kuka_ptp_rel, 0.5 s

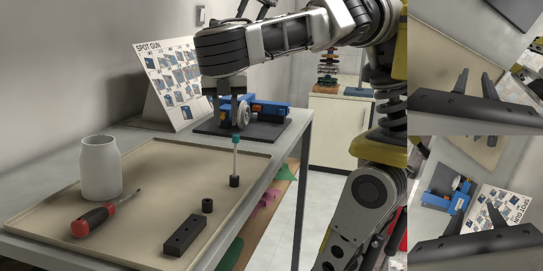R joints 101 23 -72 96 98 -85 -74, 441 19 334, 18 39 -90, 44 79 43, 54. L joints 54 75 -62 131 82 -88 1, 311 268 101, -3 -7 -100, -80 -59 7, 30. Torso joints 466. Base. Camera -328 1050 391, 64 -70 -31, -74 -68 1

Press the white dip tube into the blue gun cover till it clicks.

R: PTP_REL {A1 -0.08, A2 0.05, A3 -0.03, A4 0.11, A5 -0.06, A6 0.07, A7 0.03}
L: PTP_REL {A1 1.16, A2 0.67, A3 -7.95, A4 -6.62, A5 5.24, A6 -20.69, A7 13.46}
